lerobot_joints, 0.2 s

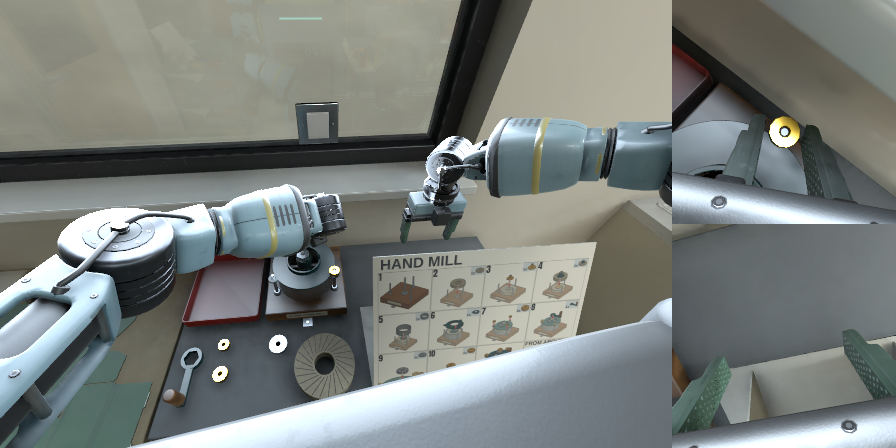R joints 112 48 -121 93 -82 68 -132, 486 -320 961, -2 -1 -100, -12 -99 1, 97. L joints 92 -8 -110 59 53 -72 101, 593 -33 920, 57 20 -79, 34 -94 0, 32. Torso joints 506. Base. Head -12 45. Camera 108 -17 1434, 69 -15 -71, -21 -98 0
{"right_j1.pos": 112.3, "right_j2.pos": 48.0, "right_j3.pos": -121.4, "right_j4.pos": 92.7, "right_j5.pos": -82.3, "right_j6.pos": 68.5, "right_j7.pos": -132.3, "right_grip.pos": 88, "left_j1.pos": 92.0, "left_j2.pos": -7.7, "left_j3.pos": -110.2, "left_j4.pos": 58.7, "left_j5.pos": 53.1, "left_j6.pos": -71.9, "left_j7.pos": 100.7, "left_grip.pos": 29, "t1.pos": 506.3, "forward.pos": 0.0, "left.pos": 0.0, "turn_left.pos": 0.0, "pan.pos": -12.0, "tilt.pos": 44.9}

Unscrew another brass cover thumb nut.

{"right_j1.pos": 112.4, "right_j2.pos": 48.1, "right_j3.pos": -121.4, "right_j4.pos": 92.7, "right_j5.pos": -82.3, "right_j6.pos": 68.5, "right_j7.pos": -132.3, "right_grip.pos": 88, "left_j1.pos": 92.2, "left_j2.pos": -7.3, "left_j3.pos": -110.3, "left_j4.pos": 59.5, "left_j5.pos": 52.8, "left_j6.pos": -71.4, "left_j7.pos": 100.2, "left_grip.pos": 35, "t1.pos": 506.3, "forward.pos": -0.2, "left.pos": 0.0, "turn_left.pos": 0.0, "pan.pos": -11.9, "tilt.pos": 45.0}
